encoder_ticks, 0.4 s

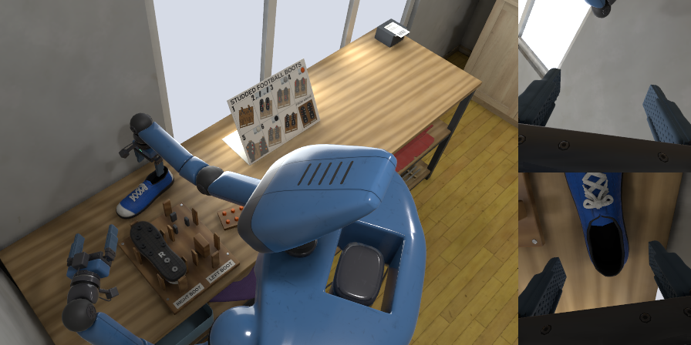R joints 20 56 50 0 -106 90, 679 -429 955, 0 0 -100, 94 -34 0, 94. L joints 5 31 122 74 -85 -3, 553 42 1261, 36 -93 -5, 85 35 -39, 94. Torso joints 638. Base. Camera -26 536 2388, 17 -59 -79, -95 -32 4
2272,2681,2620,2050,842,3073,94,2104,2395,3439,2892,1077,2010,94,638,0,0,2048

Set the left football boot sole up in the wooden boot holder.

2272,2685,2630,2050,828,3073,94,2103,2408,3440,2890,1073,2024,94,596,0,0,2048
